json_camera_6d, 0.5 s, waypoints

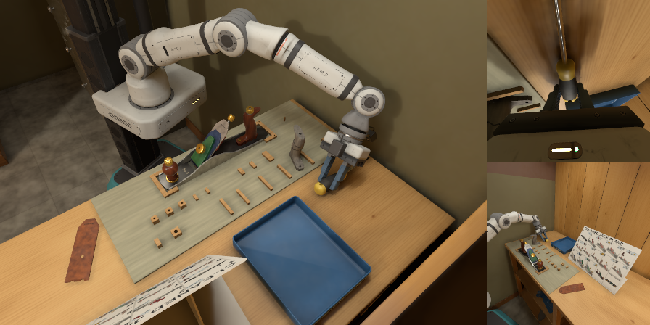R 223 50 846, -34 89 31, 60 46 -65, 31. Camera 1510, 1 -66 -75
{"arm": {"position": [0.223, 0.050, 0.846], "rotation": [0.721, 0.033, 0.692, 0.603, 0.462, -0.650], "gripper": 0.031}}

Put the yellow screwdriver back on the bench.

{"arm": {"position": [0.264, 0.033, 0.777], "rotation": [0.380, -0.367, 0.849, 0.924, 0.187, -0.332], "gripper": 0.025}}
